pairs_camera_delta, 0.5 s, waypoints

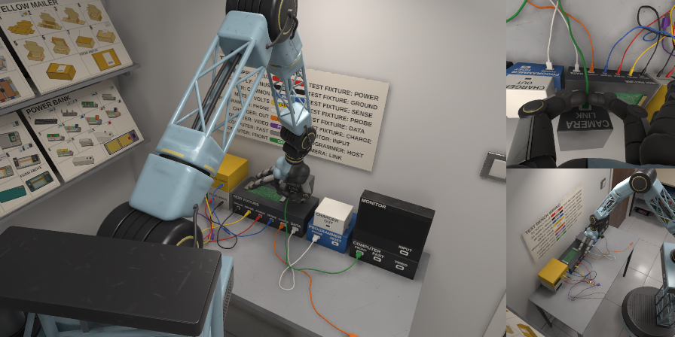R 121 98 1358, -5 73 68, -90 -33 29, 0, tips 0 -18 159, 30 126 155, 0 4 160, -30 127 155. Base. Camera 975, 2 -86 -52

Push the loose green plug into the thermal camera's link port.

position x=+0 y=+2 z=-1 rotation rx=+0.2 ry=-0.4 rz=-0.4 grip=+1 thumb thumb_x=+0 thumb_y=+3 thumb_z=-1 index index_x=+0 index_y=+0 index_z=+0 middle middle_x=+0 middle_y=-6 middle_z=-4 ring ring_x=+0 ring_y=+0 ring_z=+0 | base forward=+0 left=+0 turn_left=+0.0
